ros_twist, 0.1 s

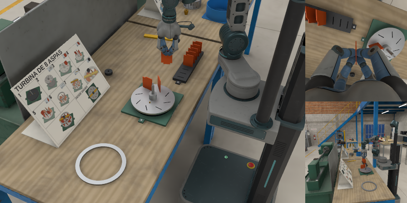R 416 -3 193, 0 0 -100, 49 87 0, 4, tips 0 -12 156, 11 0 157, 0 12 157, -11 0 157. Base. Camera -61 1186 1070, 31 -66 -68, -91 -42 -1

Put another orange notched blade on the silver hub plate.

twist: {linear: {x: 0.109, y: 0.240, z: 0.005}, angular: {x: 0.04, y: 0.03, z: 0.59}}
gripper: {position: 0.000}
thumb: {thumb_x: 0.000, thumb_y: 0.000, thumb_z: 0.000}
index: {index_x: 0.000, index_y: 0.000, index_z: 0.000}
middle: {middle_x: 0.000, middle_y: 0.000, middle_z: 0.000}
ring: {ring_x: 0.000, ring_y: 0.000, ring_z: 0.000}
cmd_vel: {linear: {x: 0.000, y: 0.000}, angular: {z: 0.00}}
